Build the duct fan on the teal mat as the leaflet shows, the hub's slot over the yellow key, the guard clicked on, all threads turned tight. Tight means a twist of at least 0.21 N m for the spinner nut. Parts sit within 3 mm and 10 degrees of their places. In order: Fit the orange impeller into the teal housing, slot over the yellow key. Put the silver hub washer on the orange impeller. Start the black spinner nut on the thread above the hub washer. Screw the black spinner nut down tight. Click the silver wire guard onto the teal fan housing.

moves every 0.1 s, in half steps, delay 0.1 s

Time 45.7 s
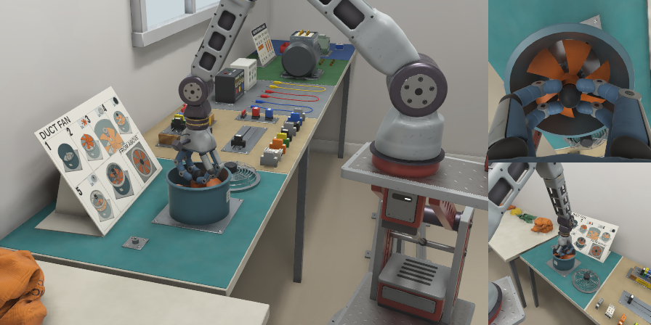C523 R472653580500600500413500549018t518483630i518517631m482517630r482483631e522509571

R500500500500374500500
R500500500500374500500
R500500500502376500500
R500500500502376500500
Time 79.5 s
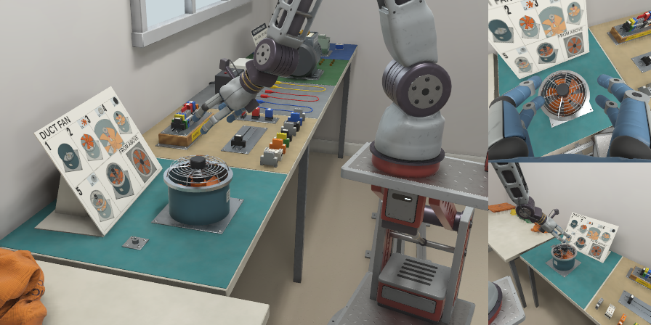C523 R483609578443571542559500581085t519450647i518551646m482551646r482449647e563481555

hold
hold
hold
hold
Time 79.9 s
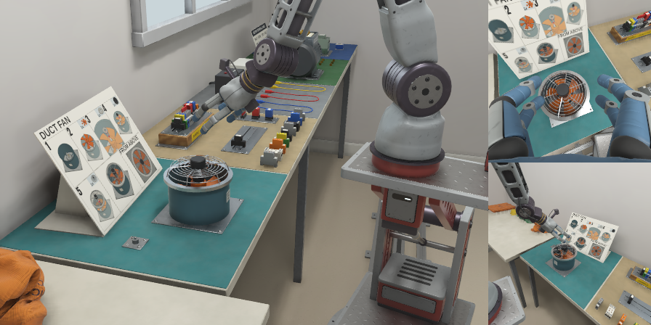C523 R483609578443571542559500581085t519450647i518551646m482551646r482449647e563481555

done
